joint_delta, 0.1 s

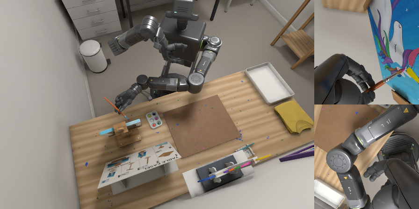R joints 117 15 -50 87 -55 99 -31, 337 73 460, -45 84 -30, 27 -19 -94, 72, tips 15 3 124, 24 90 126, 6 90 125, -10 41 66, -21 40 59. L joints 100 -2 -93 74 1 -57 -49, 688 -140 308, 88 9 47, -41 67 62, 4, tips 15 -36 124, 24 -55 125, 6 -55 125, -10 -43 56, -22 -42 51. Torso joints 199. Base. Camera 955 176 1145, -40 -16 -90, -35 94 -1

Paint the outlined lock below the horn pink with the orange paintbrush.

R500500500500500500500501t500499500i500500500m500500500l500500500 L500500500500500500500496t501490497i500503499m500504498r500500500l500500500 B500500500
